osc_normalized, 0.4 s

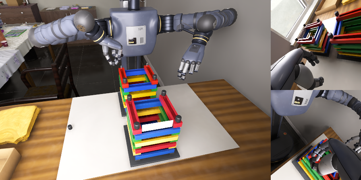R 391 -167 234, 0 0 -100, -35 94 0, 9, tips 15 34 124, 24 60 126, 6 57 126, -10 41 57, -22 41 51. L 531 136 208, 0 -1 -100, -69 72 0, 41, tips 15 -19 124, 24 -74 125, 6 -75 125, -10 -41 66, -21 -39 59. Base. Camera 1057 -193 564, -78 15 -61, 20 98 0

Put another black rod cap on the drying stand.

[-0.024, 0.187, -0.008, 0.001, 0.005, -0.006, 1.00, 0.000, 0.000, 0.000, -0.004, -0.002, -0.006, 0.000, 0.000, 0.000, 0.000, 0.010, -0.007, -0.002, 0.006, 0.002, 0.000, 0.000, 0.000, 0.000, 0.000, 0.000, 0.14, 0.000, 0.000, 0.000, 0.000, 0.000, 0.000, 0.000, 0.000, 0.000, 0.000, 0.000, 0.000, 0.000, 0.000, 0.000, 0.000, 0.000, 0.000]
